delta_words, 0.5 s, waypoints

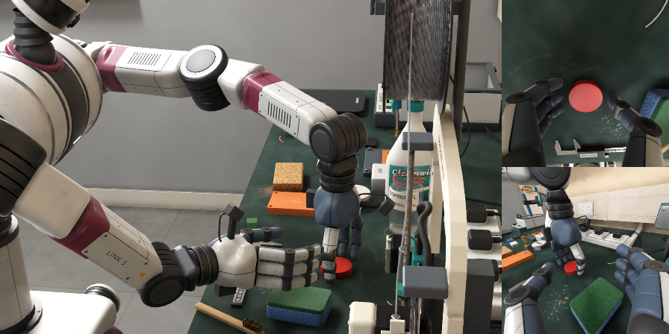R 39 623 1072, 86 14 49, 50 0 -87, 94, tips 0 -57 145, 23 55 147, 0 55 147, -23 55 147. L 121 714 1179, -1 100 0, -34 0 -94, 69, tips 0 44 145, 23 -42 147, 0 -42 147, -23 -42 147. Camera 1496, -2 41 91, 100 4 0

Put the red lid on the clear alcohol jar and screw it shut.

R right 0 open 1t500500500i500500500m500500500r500500500 L down 8 tipaway 0 close 22t500489500i500511500m500511500r500511500
